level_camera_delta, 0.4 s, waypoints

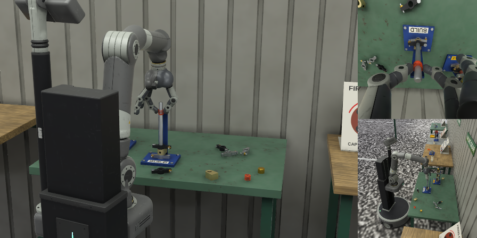R -69 532 2042, 4 98 18, -97 0 23, 18, tips 0 -21 175, 30 94 176, 0 21 178, -30 94 177. Base. Camera 757, 0 27 96, 100 -1 0

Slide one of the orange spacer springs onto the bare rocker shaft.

R499572496545499490485t500507497i500500500m500490496r500501499 B500500500
